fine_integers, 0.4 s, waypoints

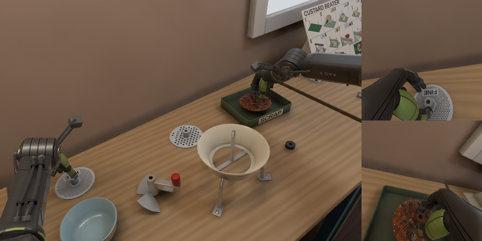R 676 -447 55, 12 14 -98, 88 -47 4, 13, tips 15 33 124, 24 61 125, 6 61 125, -10 42 56, -22 42 51. L 750 226 56, 10 -24 -96, -92 -40 0, 40, tips 15 -20 125, 24 -74 125, 7 -74 125, -10 -40 66, -21 -39 60. Base. Camera 161 183 590, 67 -39 -62, -55 -83 -7
67571,-44712,5545,-26340,-15865,-2745,1303,1453,3286,12386,2360,6112,12516,568,6066,12502,-1007,4217,5601,-2197,4189,5071,75008,22636,5585,24890,-16335,3327,3951,1537,-1962,12451,2386,-7423,12540,671,-7403,12518,-986,-4015,6579,-2101,-3875,5989,0,0,0

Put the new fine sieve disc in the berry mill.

67703,-44782,2817,-26407,-15911,-2758,0,1616,4497,12032,2252,5397,12285,571,5492,12196,-1019,4236,5591,-2142,4146,5093,75003,22615,5590,24887,-16333,3330,3943,1543,-1969,12452,2387,-7414,12542,674,-7397,12521,-989,-4011,6581,-2068,-3881,6002,1,-11,-3
